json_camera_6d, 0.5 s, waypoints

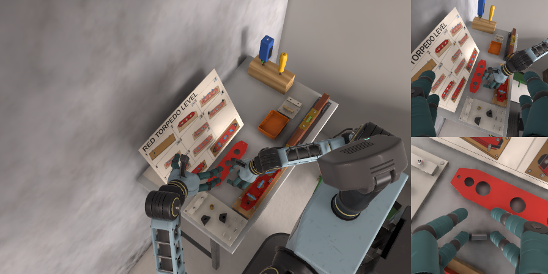R 111 152 1481, -48 34 81, 18 -87 47, 29, tips 19 -23 131, 19 23 131, -19 23 131, -19 -23 131. L -25 92 1118, 34 -32 88, 93 25 -27, 112, tips 19 66 131, 19 -66 131, -19 -66 131, -19 66 131. Base. Camera 2204, -3 -48 -88
{"right": {"position": [0.111, 0.152, 1.481], "rotation": [-0.859, -0.369, -0.356, 0.179, -0.867, 0.466], "gripper": 0.029, "thumb": [0.019, -0.023, 0.131], "index": [0.019, 0.023, 0.131], "middle": [-0.019, 0.023, 0.131], "ring": [-0.019, -0.023, 0.131]}, "left": {"position": [-0.025, 0.092, 1.118], "rotation": [0.137, -0.913, -0.385, 0.929, 0.254, -0.271], "gripper": 0.112, "thumb": [0.019, 0.066, 0.131], "index": [0.019, -0.066, 0.131], "middle": [-0.019, -0.066, 0.131], "ring": [-0.019, 0.066, 0.131]}, "base": [0.000, 0.000, 0.000]}

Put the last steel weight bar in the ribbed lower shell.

{"right": {"position": [0.111, 0.153, 1.482], "rotation": [-0.860, -0.369, -0.353, 0.176, -0.863, 0.473], "gripper": 0.019, "thumb": [0.019, -0.017, 0.131], "index": [0.019, 0.017, 0.131], "middle": [-0.019, 0.018, 0.131], "ring": [-0.019, -0.018, 0.131]}, "left": {"position": [-0.025, 0.092, 1.118], "rotation": [0.137, -0.913, -0.384, 0.929, 0.254, -0.270], "gripper": 0.112, "thumb": [0.019, 0.066, 0.131], "index": [0.019, -0.066, 0.131], "middle": [-0.019, -0.066, 0.131], "ring": [-0.019, 0.066, 0.131]}, "base": [0.000, 0.000, 0.000]}
